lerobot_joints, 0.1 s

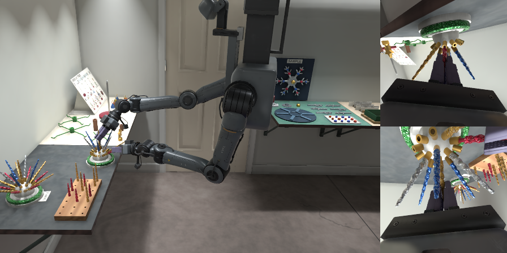R joints 59 -14 3 28 -36 -48 -13, 754 71 905, 41 60 -69, -83 56 -1, 9. L joints 6 -7 -12 89 2 -24 -27, 657 78 853, 94 -21 -29, 30 89 34, 8. Torso joints 388. Base. Camera -51 1368 1594, 22 -90 -39, -97 -25 3
{"right_j1.pos": 58.9, "right_j2.pos": -13.7, "right_j3.pos": 2.7, "right_j4.pos": 28.1, "right_j5.pos": -35.8, "right_j6.pos": -47.9, "right_j7.pos": -12.9, "right_grip.pos": 10, "left_j1.pos": 6.3, "left_j2.pos": -7.1, "left_j3.pos": -12.0, "left_j4.pos": 89.3, "left_j5.pos": 2.0, "left_j6.pos": -23.6, "left_j7.pos": -26.8, "left_grip.pos": 9, "t1.pos": 387.5, "forward.pos": 0.0, "left.pos": 0.0, "turn_left.pos": 0.0}

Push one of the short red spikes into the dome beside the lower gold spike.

{"right_j1.pos": 58.9, "right_j2.pos": -13.7, "right_j3.pos": 2.6, "right_j4.pos": 27.2, "right_j5.pos": -35.5, "right_j6.pos": -48.1, "right_j7.pos": -13.0, "right_grip.pos": 0, "left_j1.pos": 7.5, "left_j2.pos": -7.4, "left_j3.pos": -11.8, "left_j4.pos": 87.1, "left_j5.pos": 2.5, "left_j6.pos": -23.0, "left_j7.pos": -26.8, "left_grip.pos": 0, "t1.pos": 387.1, "forward.pos": 0.0, "left.pos": 0.0, "turn_left.pos": 0.0}
